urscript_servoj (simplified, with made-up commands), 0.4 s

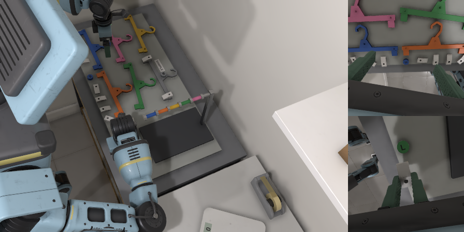R joints 70 23 -82 112 59 -95 -1, 343 -45 858, -1 1 -100, 100 -7 -1, 20. L joints 97 68 -87 108 86 -87 25, 437 379 986, 1 0 -100, -26 -97 -1, 110. Torso joints 486. Base. Camera 188 -583 2072, 28 43 -86, 90 -42 8
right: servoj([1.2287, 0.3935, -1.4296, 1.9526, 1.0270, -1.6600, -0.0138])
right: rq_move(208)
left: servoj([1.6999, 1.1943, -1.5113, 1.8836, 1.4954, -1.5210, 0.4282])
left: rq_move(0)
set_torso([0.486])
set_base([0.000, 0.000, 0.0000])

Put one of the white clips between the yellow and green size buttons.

right: servoj([1.2055, 0.1498, -1.4874, 1.7204, 0.9646, -1.6154, 0.0178])
right: rq_move(255)
left: servoj([1.6980, 1.1918, -1.5129, 1.8841, 1.4941, -1.5203, 0.4313])
